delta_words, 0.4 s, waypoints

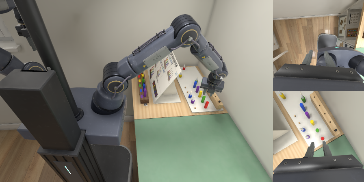R 416 660 706, 11 95 29, 92 1 -38, 28. L -522 383 777, 0 100 0, 100 0 -9, 40. Base. Camera 806, -1 67 74, 100 2 0

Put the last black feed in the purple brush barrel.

R right 100 down 47 away 1 tipaway 5 cw 2 tipright 2 L right 0 tipaway 0 B500500500
